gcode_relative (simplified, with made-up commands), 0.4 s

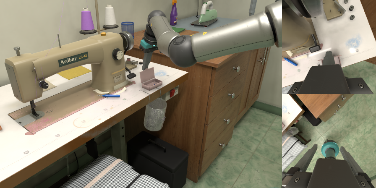R 396 61 322, 0 0 -100, 0 -100 0, 80. L 463 508 119, 30 17 -94, 52 -85 1, 0. Camera -506 598 502, 88 -6 -47, -8 -100 -1

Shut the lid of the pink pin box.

T2 G91 G1 X-31.9 Y-25.4 Z-9.4 A0.0 B0.0 C0.0 S0.2
